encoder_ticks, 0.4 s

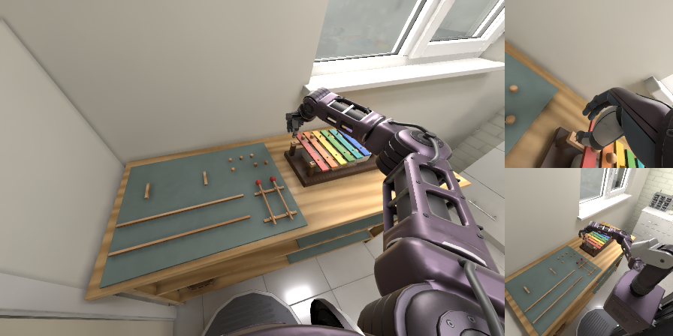R joints 85 49 -84 70 68 -57 30, 648 -305 147, 1 0 -100, 100 -7 1, 26, tips 12 20 104, 20 59 105, 6 59 105, -8 34 53, -18 34 48. Torso joints 611. Base. Head -13 47. Camera 129 -21 552, 66 -15 -73, -22 -97 0
3013,2602,1090,2842,2825,1397,2390,26,12,20,104,20,59,105,6,59,105,-8,34,53,-18,34,48,611,0,0,2048,1901,2585

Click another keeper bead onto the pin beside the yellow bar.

2989,2491,1087,2851,2789,1406,2420,26,12,19,104,20,59,105,6,59,105,-8,34,56,-18,33,50,613,0,0,2048,1902,2585
